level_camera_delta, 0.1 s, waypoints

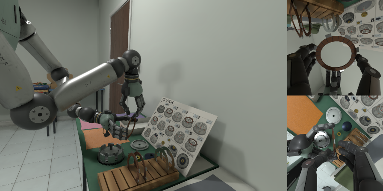R -38 205 632, 5 99 16, 96 0 -29, 18, tips 0 -19 145, 23 17 147, 0 17 147, -23 17 147. L -47 280 645, 96 10 -27, 29 -17 94, 105, tips 0 65 145, 23 -60 146, 0 -58 147, -23 -60 147. Base. Camera 458, 1 19 98, 100 -7 0

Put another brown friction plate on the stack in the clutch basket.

R502500496500499500495t500503499i500497499m500498499r500498500 L498500500500501506485t500495501i500504500m500501500r500504500 B500500500
